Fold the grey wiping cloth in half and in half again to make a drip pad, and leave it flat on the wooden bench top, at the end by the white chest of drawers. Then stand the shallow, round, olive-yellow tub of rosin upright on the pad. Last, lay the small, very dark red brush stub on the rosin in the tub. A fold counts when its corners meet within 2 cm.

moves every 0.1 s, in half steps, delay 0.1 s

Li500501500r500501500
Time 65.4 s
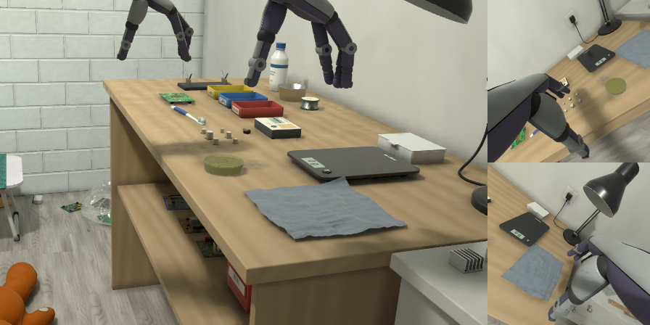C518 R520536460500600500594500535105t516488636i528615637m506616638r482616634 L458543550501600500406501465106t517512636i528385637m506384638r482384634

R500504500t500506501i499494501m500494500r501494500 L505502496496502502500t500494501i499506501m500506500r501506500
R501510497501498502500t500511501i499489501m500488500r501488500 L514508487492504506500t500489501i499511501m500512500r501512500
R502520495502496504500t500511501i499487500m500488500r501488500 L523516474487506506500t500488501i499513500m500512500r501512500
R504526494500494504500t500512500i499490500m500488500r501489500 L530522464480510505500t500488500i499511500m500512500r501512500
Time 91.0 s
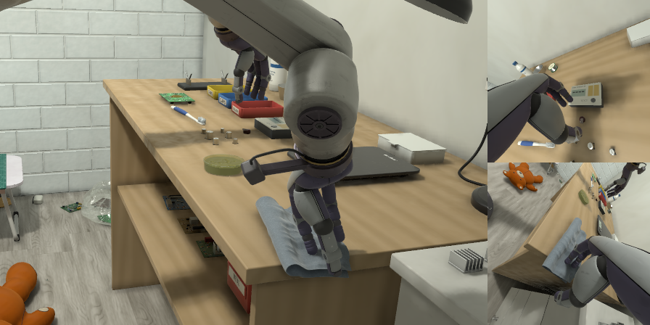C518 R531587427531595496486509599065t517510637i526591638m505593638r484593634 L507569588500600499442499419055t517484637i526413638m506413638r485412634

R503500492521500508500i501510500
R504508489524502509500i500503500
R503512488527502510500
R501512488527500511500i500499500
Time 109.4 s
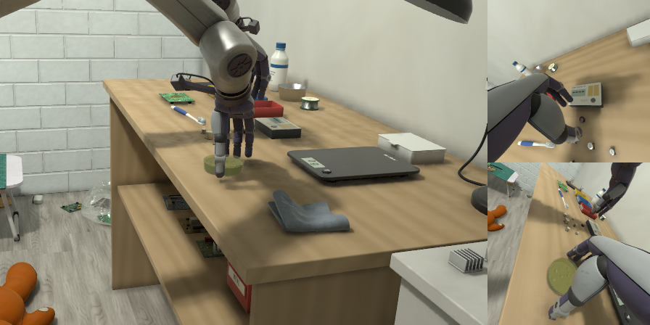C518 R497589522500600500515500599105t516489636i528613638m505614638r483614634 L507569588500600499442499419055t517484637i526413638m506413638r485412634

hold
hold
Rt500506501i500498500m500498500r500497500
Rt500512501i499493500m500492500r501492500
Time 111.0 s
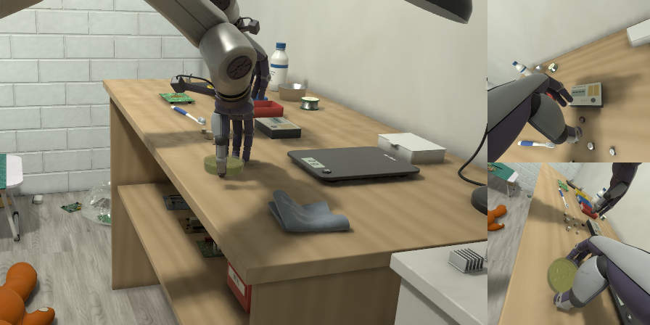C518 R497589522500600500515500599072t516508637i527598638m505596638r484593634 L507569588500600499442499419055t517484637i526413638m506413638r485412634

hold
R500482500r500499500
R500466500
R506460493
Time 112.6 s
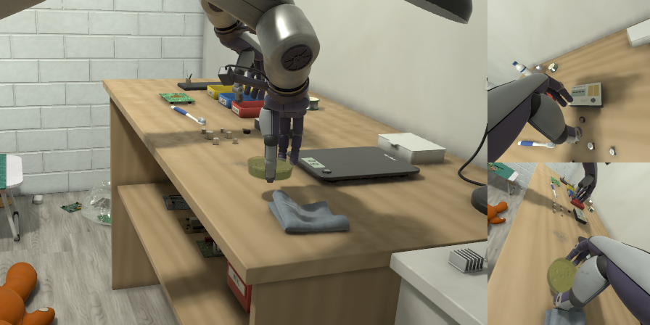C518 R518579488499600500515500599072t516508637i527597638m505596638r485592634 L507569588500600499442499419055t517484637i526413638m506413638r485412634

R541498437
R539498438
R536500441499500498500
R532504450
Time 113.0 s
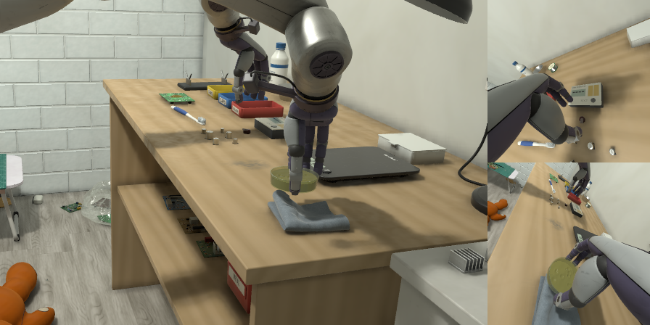C518 R527578474500600500515500599072t516508637i527597638m505596638r485592634 L507569588500600499442499419055t517484637i526413638m506413638r485412634

R526508461
R514516478
R505522491
R502514499
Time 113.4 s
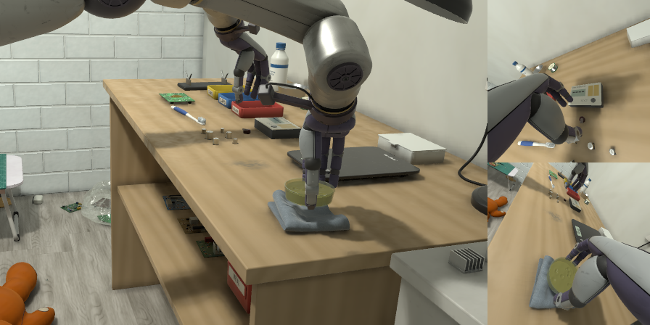C518 R531581467500600500515500599072t516508637i527597638m505596638r485592634 L507569588500600499442499419055t517484637i526413638m506413638r485412634

hold
hold
hold
R500502500
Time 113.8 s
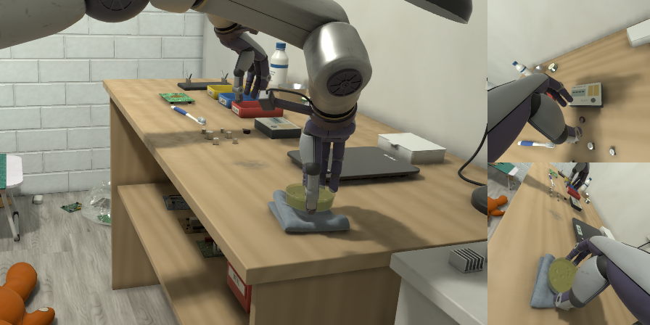C518 R531582467500600500515500599072t516508637i527597638m506596638r485592634 L507569588500600499442499419055t517484637i526413638m506413638r485412634

R500508500
R500510500
R500512500
R500512500
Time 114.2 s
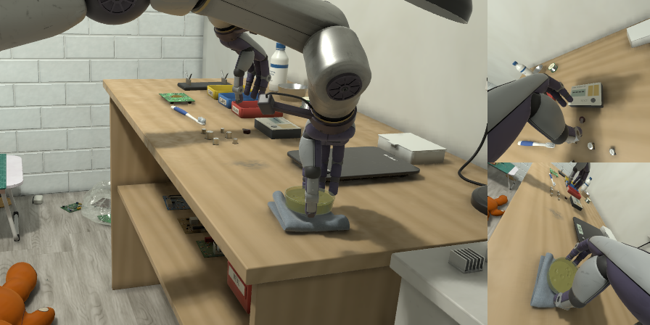C518 R531584467500600500515500599072t516508637i527597638m505596638r485592634 L507569588500600499442499419055t517484637i526413638m505413638r485412634

R500512500
R500510500
R500510500
R500510500
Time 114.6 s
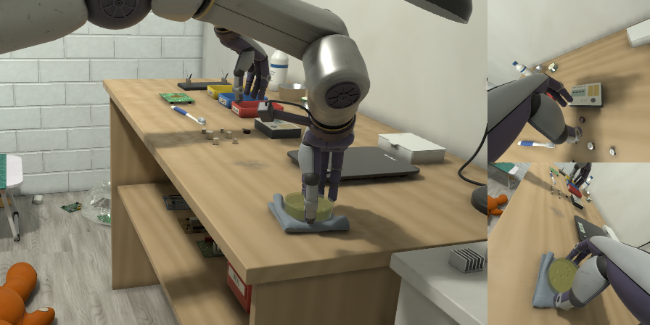C518 R531586467500600500515500599072t516508637i527597638m506596638r485592634 L507569588500600499442499419055t517484637i526413638m506413638r485412634

R500512500t501511499
R500508500
R500504500
Ri499492500m500495499r500498500
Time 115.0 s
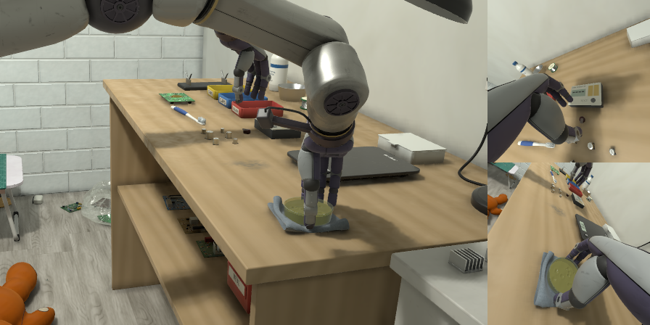C518 R531588467500600500515500599072t517508637i527598638m505596638r485592634 L507569588500600499442499419055t517484637i526413638m506413638r485412634

hold
hold
Rt500510500i500494500m500497500r500501500
Rt500502501i500499500m500502500r499507500
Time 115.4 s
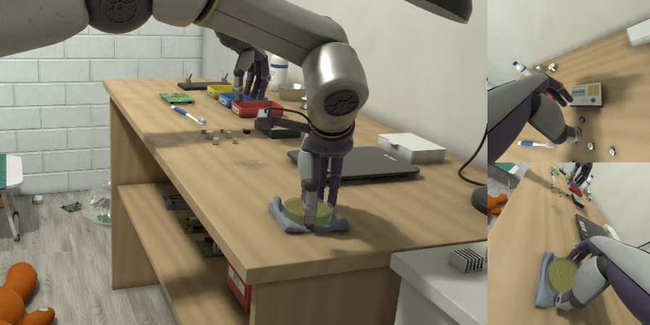C518 R531588467500600500515500599072t517508636i527597638m505595638r485590634 L507569588500600499442499419055t517484637i526413638m505413638r485412634

Rt500494500i500505500m500508500r499513500
Rt500491500i501507500m500509500r499513500
Rt500491500i501507500m500508500
Rt500495500i500504500m500503500
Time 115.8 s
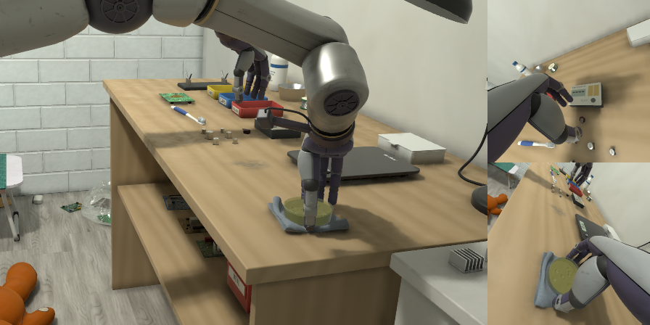C518 R531589467500600500515500599085t516501637i527603638m505603638r484603634 L507569588500600499442499419055t517484637i526413638m505413638r485412634

Ri500501500m500501500
hold
R500490500t500496500i500503500m500504500r500504500 L500502500
R500474500 L501504502
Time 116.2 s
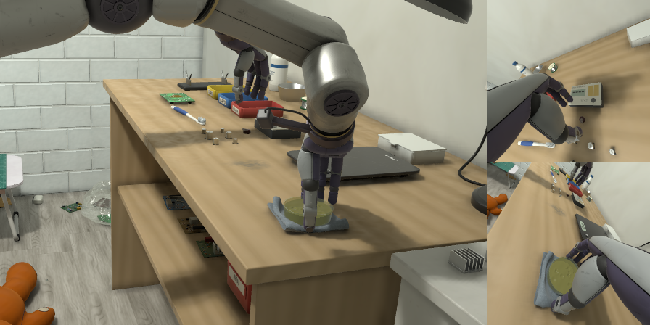C518 R531588467500600500515500599090t516498637i527605638m506605638r483605634 L507569588500600499442499419055t517484637i526413638m506413638r485412634

R499458498501504497500r500504500 L501508502
R499452494503508496500 L499510503502496499500
R500454480502512499500 L499510503502494499500
R500462462500516500500 L501510502500492500500
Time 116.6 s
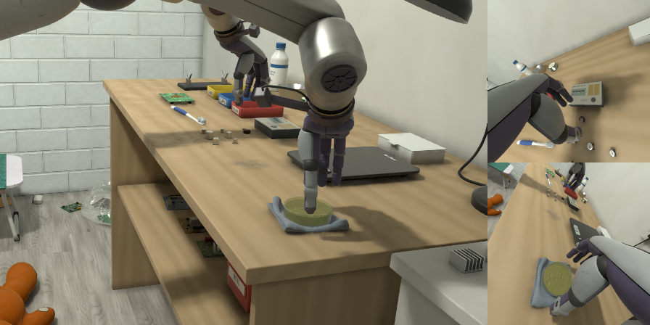C518 R531579466502600501519499598098t516494637i528608638m506608638r483609634 L507571589500600499443499418055t517484637i526413638m505413638r485412634

R502470444499522503500 L500510504500490500500
R503478426497526504500 L500510504499488498500
R501484418495528504500 L499510503498486496500
R501484413498530505500 L499510503500484496500
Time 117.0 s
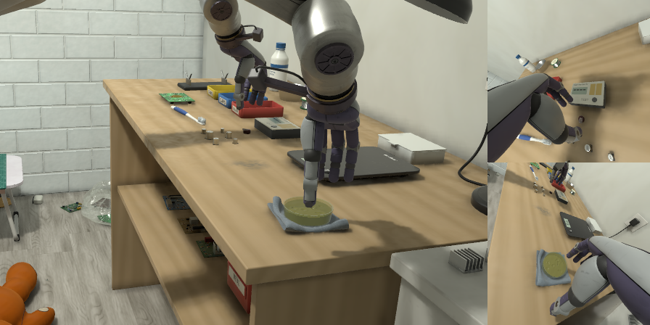C518 R532573453500600499535501593098t516494637i528608638m505608638r483609634 L507573590501600498450499413055t517484637i526413638m506413638r485412634

R501484413498532505500 L499510503501484497500
R501484413499534503500 L501510502499484498500
R502486415498534501500 L500510504498484496500
R502486415498534501500 L499512503498484496500
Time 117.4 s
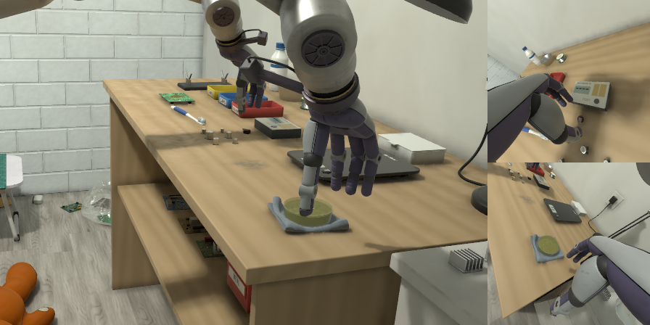C518 R532570434497600499558502582098t516494637i528608638m505608638r483609634 L507575590504600498461500408055t517484637i526413638m505413638r485412634

R501484413498534501500 L500510504500484496500
R502484411500534500500 L499510503501484497500
R502486415499534498500 L499510503501486497500
R502484415499534498500 L499510503500486496500
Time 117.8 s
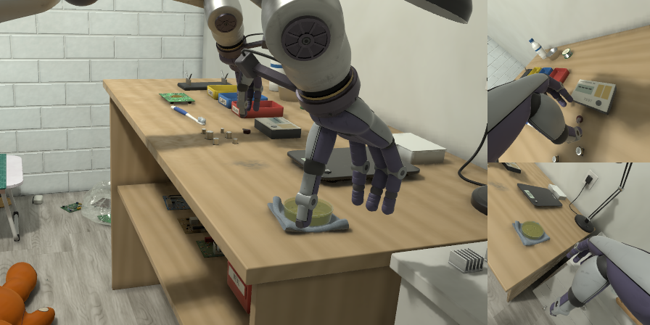C518 R532567415497600500577503564098t516494637i528608638m506608638r483609634 L506577591507600498472500404055t517484637i526413638m506413638r485412634

R500484420499530498500 L500510504500486496500
R500488429498526496500 L499510503499486498500
R501492445498522496500 L498508501499488498500
R499492456501518497500 L500504500501492497500
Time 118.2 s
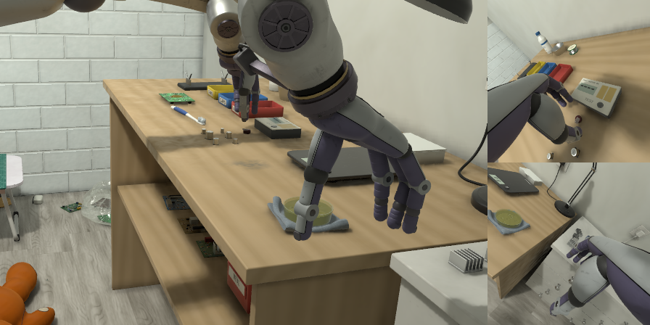C518 R532564399499600500589501546098t516494637i528608638m505608638r483609634 L507579592510600499483501402055t517484637i526413638m506413638r485412634

R499494470501514497500 L500504500502494499500
R500496482499510498500 L500502500500496500500
R500498491 L501500502500498500500
hold
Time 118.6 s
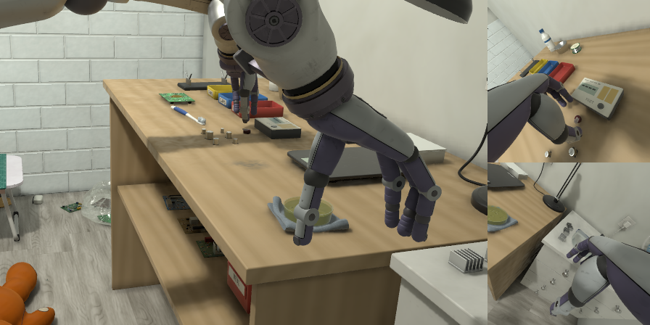C518 R532563393500600501593500537098t516494637i528608638m506608638r483609634 L507580592511599500487501401055t517484637i526413638m506413638r485412634

hold
hold
L502512499t500495500i499506500m500506500r501506500
L502524499t500489500i499511500r501510500
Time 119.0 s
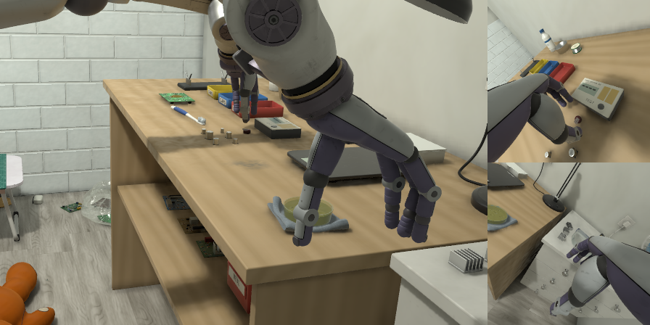C518 R532563392500600500593500537098t516494637i528608638m506608638r483609634 L507580592511599500487501401055t517484637i526413638m506413638r485413634

L501528502t500490500i499506500m500506500r500505500
L501524502t500496500i500505500m500506500r500505500
L500522500t500501500i500503500m500501500
L500518500t500496499i500506499m500502499
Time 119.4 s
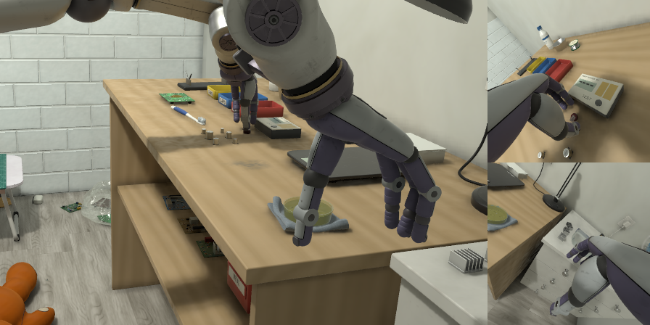C518 R532563392500600500593500537098t516494637i528608638m505608638r483609634 L507586592511599500487501401037t517475637i525422639m505421638r486421634

L500510500t500499500i500501500m500502500
Lt500497499i500502499m500503499
Lt500500501i500498500m500501500
hold
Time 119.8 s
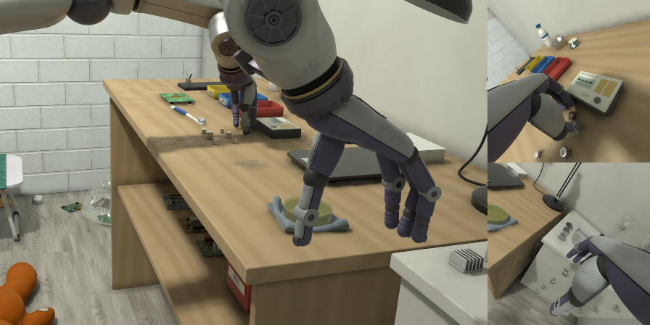C518 R532563392500600500593500537098t516494637i528608638m506608638r483609634 L507588592511599500487501401033t517473636i525425638m505424638r486422634

hold
L500502500
hold
L500504500
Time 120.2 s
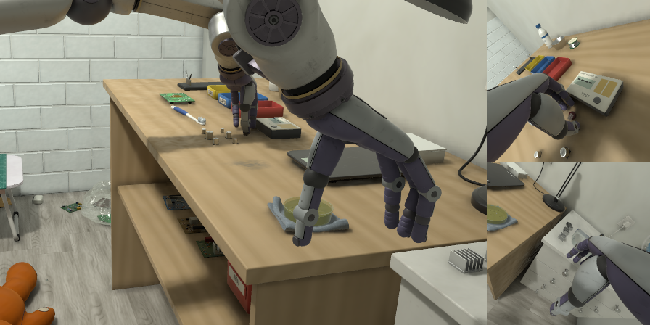C518 R532563392500600500593500537098t516494637i528608638m505608638r483609634 L507588592511599500487501401034t517474637i525424638m505423638r486422634

L500504500
L502504499
L502504499
hold
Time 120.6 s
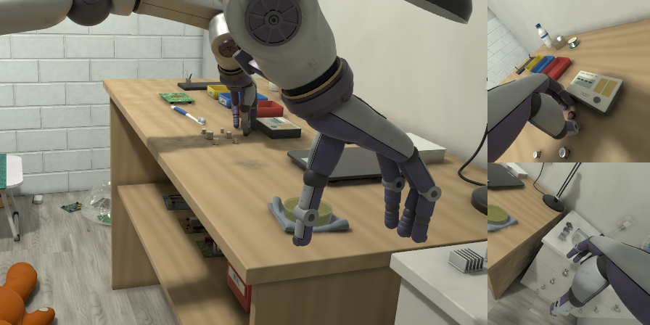C518 R532563392500600500593500537098t516494637i528608638m506608638r483609634 L507588592511599500487501401034t517474637i525424638m505424637r486422634

L500504500
Lm500499501
Lt500500499
Lt500495499i500503500m500501501r500503500
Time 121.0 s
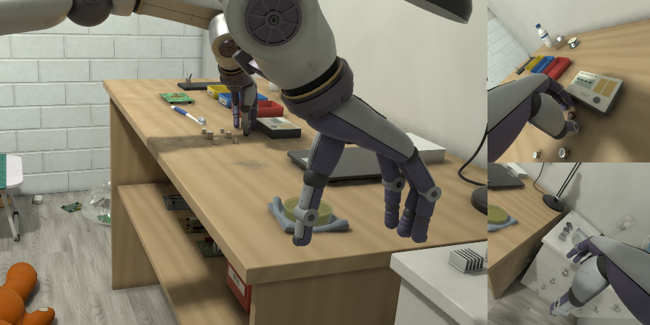C518 R532563392500600500593500537098t516494637i528608638m505608638r483609634 L507588592511599500487502401034t517474637i525424638m505424637r486422634

Lt500494500i500505500m500504501r500505500
Lt500496500m500504500r500505500
Lt500496500i500505500m500505500r500505500
Lt500496500i500505500m500506500r500505500
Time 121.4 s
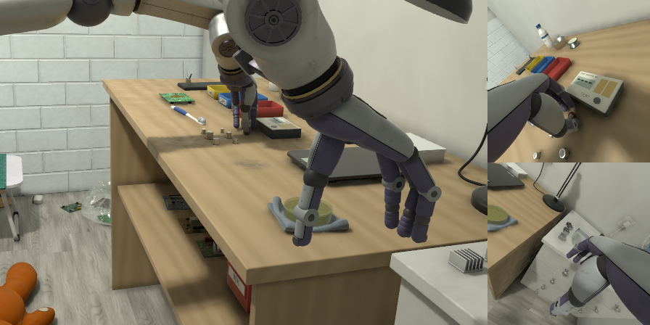C518 R532563392500600500593500537098t516494637i528608638m505608638r483609634 L507588592511599500487502401025t517469637i524428638m505426638r486427634

Li500505500r500505500
Lt500496500i500505500m500505500r500505500
Lt500496500i500505500m500505500r500505500
Lt500496500i500505500m500505500r500505500
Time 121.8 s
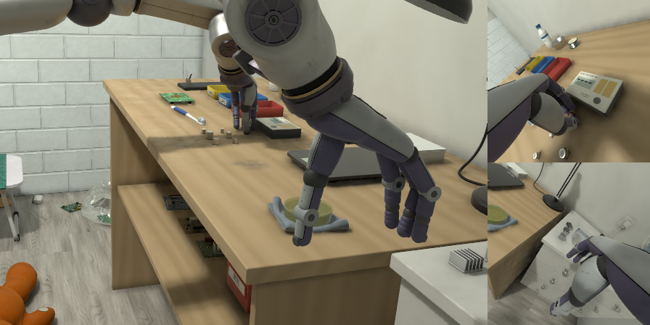C518 R532563392500600500593500537098t516494637i528608638m505608638r483609634 L507588592511599500487502401014t517464637i524434638m506432638r487433634

Lt500496500i500505500m500505500r500505500
Lt500499500i500501500m500501500r500505500
Lt500495498i500503499m500501499
Lt500491497i500504498m500501499
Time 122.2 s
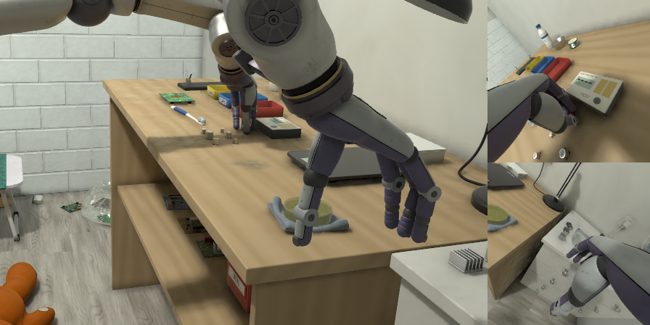C518 R532563392500600500593500537098t516494637i528608638m505608638r483609634 L507588592511599500487502401011t517463638i523437639m506435638r487440634

hold
Lt500491498i500505498m500503499r500501500
hold
hold
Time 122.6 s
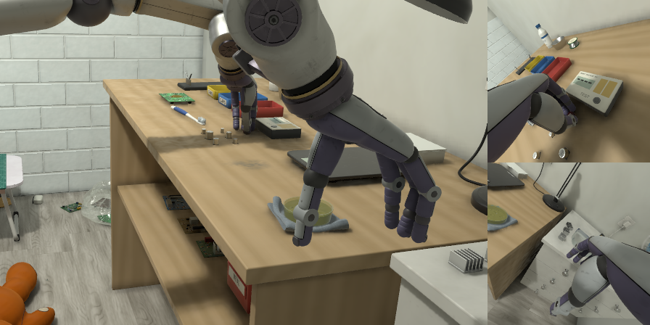C518 R532563392500600500593500537098t516494637i528608638m506608638r483609634 L507588592511599500487502401009t517462637i523437638m505435638r488441634

hold
L499490498
L499476498
L500466500
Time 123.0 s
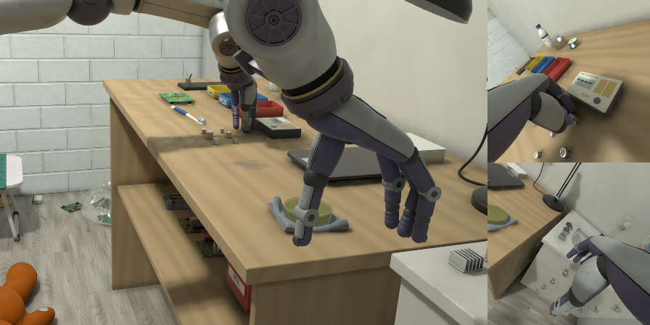C518 R532563392500600500593500537098t516494637i528608638m506608638r483609634 L507587592511599500487501401009t517461637i523437638m506435638r488442634

L500464500
L500464500
L500468500
L500480500
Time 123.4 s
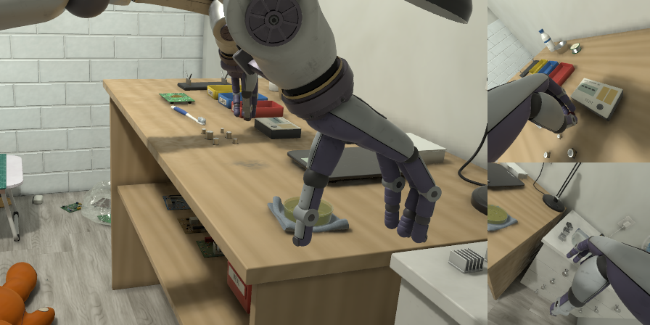C518 R532563392500600500593500537098t516494637i528608638m506608638r483609634 L507579592511599500487501401009t517461637i523437638m506434638r488442634

L500492500
hold
hold
L505500487500504500500t500498499i500502500r500501500
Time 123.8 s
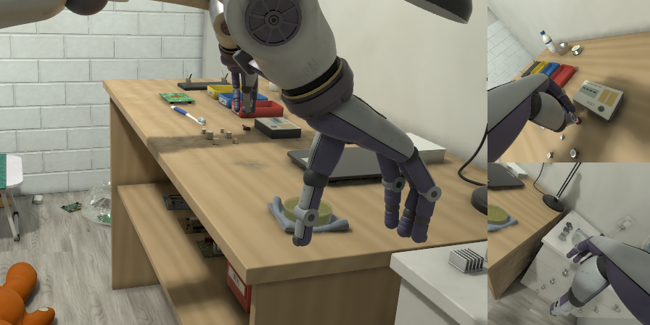C518 R532563392500600500593500537098t516494637i528608638m505608638r483609634 L507577592511599500487501401000t517455635i523441637m505437637r488442634

L507498468499508503500t500498499i500502500m500501500
L508496461499508503500t500501502i500501501m500503501r500502500
L502498477i500502501
L499498494t500499502i500503501m500504501
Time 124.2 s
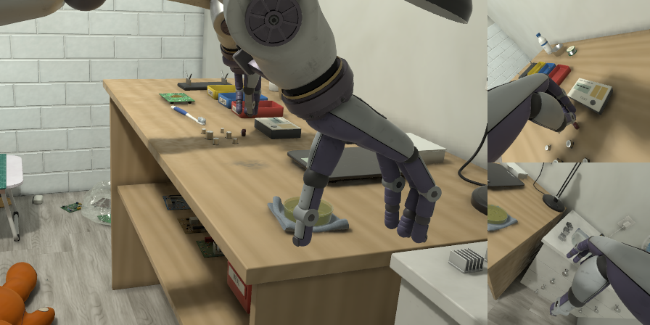C518 R532563392500600500593500537098t516494637i528608638m505608638r483609634 L508577586509600499482501402000t516455636i523442638m505439637r488443634

Lt500499500i500501500m500500501
Lt500494498i500503499m500502499
Lt501490497i500506498m500503499
L500500500500502500500t501492498i500505499m500502499r500498500
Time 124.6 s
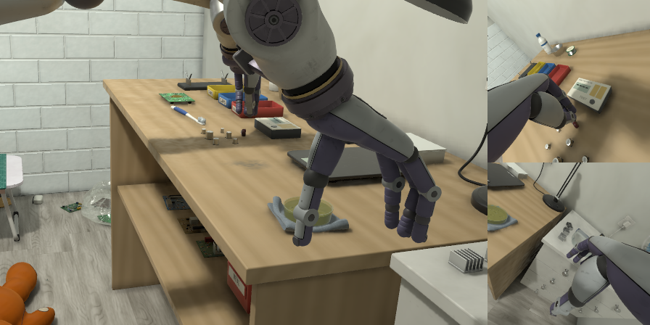C518 R532563393500600500593500537098t516494637i528608638m506608638r483609634 L508577586509600499482501402000t516454637i523442638m505442638r488444634

L500500500500508500500t501505500i501494500m500492501r499490501
L498498501498514501500t500521501i502480500m500479501r498483501
L497498499499522503500t500526500i502476499m500475500r498479500
L497498499501526502500t500523500i502483499r499487499
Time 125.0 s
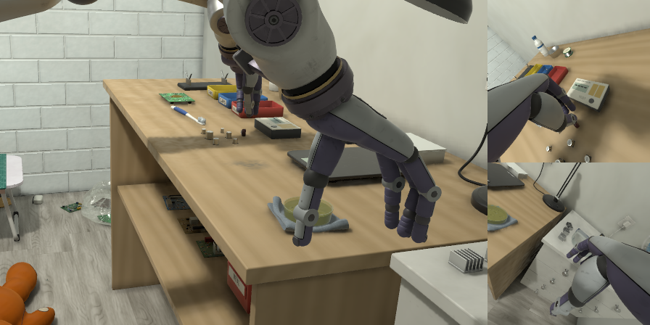C518 R532563392500600500593500537098t516494637i528608638m506608638r483609634 L508577586509600498475500403018t517464637i524431639m505429639r487431635

L498498501502530499500i501490499m500491499r499490499
L498498501504532498500r499492500
L497496499505530497500
L496498497507528497500r500497500
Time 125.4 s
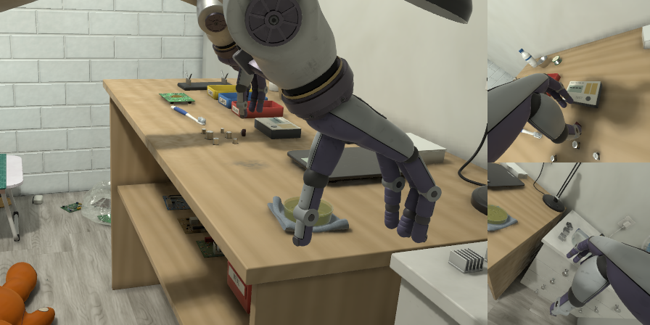C518 R532563392500600500593500537098t516494637i528608638m505608638r483609634 L508576585508600499453503412049t517481637i525416638m506416638r485417634

L496498500510528493500
L496500500513528490500
L494500501516526486500
L496500500517524485500
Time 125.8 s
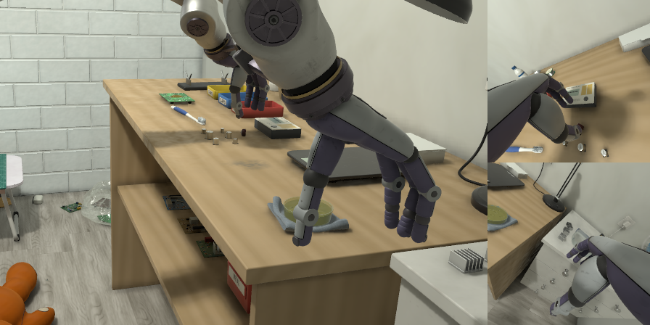C518 R532563393500600500593500537098t516494637i528608638m505608638r483609634 L507576586514599505436513424050t517482637i525416638m505415638r485415634

L496500500515526484500
L495504498509528482500
L495506498506528484500
L496506495503530488500
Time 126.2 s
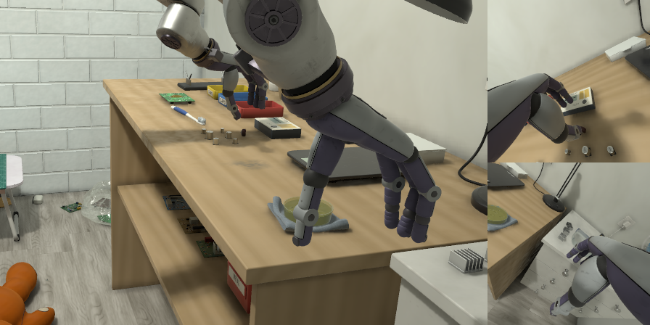C518 R532563393500600500593500537098t516494637i528608638m505608638r483609634 L506576586528595510425529440050t517482637i525416638m505415638r485415634

L500502500501530488500
L502502504498528492500
L498504501496524497500
L496504500496520500500
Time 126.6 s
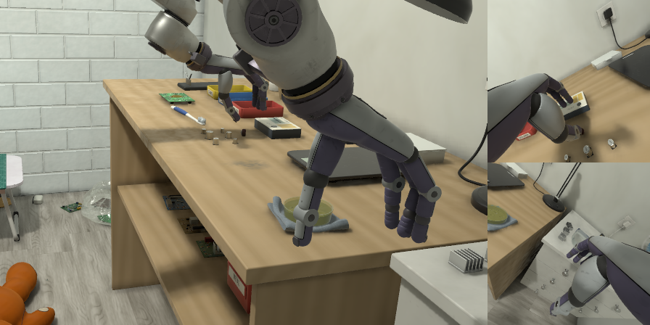C518 R532563392500600500593500537098t516494637i528608638m505608638r483609634 L507577585536593503416534458050t517482637i525416638m505415638r485415634

L499502498495520504500
L502502499495524509500
L505500497497528512500
L503504501498526519500
